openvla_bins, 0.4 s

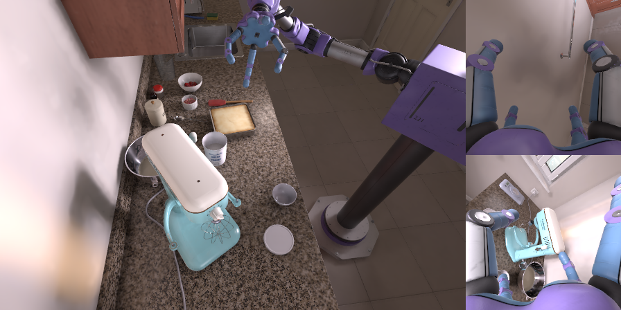R 63 -285 760, -14 94 -30, -98 -17 -8, 123, tips 0 -76 179, 146 0 158, 0 66 179, -146 0 158. L 1040 244 313, -20 96 20, -77 -28 57, 195, tips 0 110 179, 110 0 179, 0 -110 179, -110 0 179. Camera 1900, 0 -61 -79

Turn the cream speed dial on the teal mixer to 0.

106 148 100 72 136 118 118 128 138 128 128 128 128 128 116 128 128 128 128 128 128 128 128 128 128 255 128 128 128 128 128 128 128 128 128 128 128 128
